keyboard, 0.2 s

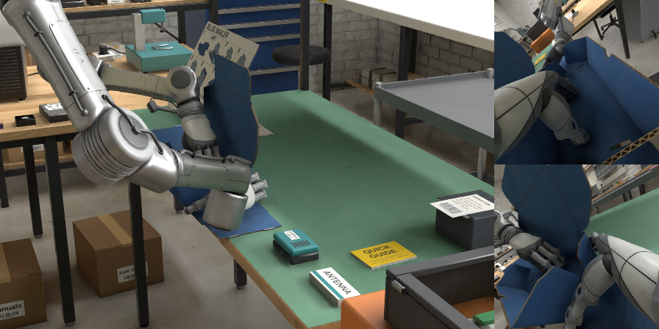R -78 673 1631, -52 40 75, 80 -8 59, 104, tips 6 -39 115, 25 144 110, 6 143 112, -11 143 108. L -129 679 1760, 0 100 -1, -45 1 89, 84, tips 11 -1 134, 25 -103 135, 7 -101 135, -11 -104 131. Base. Camera 1477, -1 35 94, 100 2 0

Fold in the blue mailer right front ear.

R> a3 r2 w5 i4 e3 j3 index 0 -1 1 L> z3
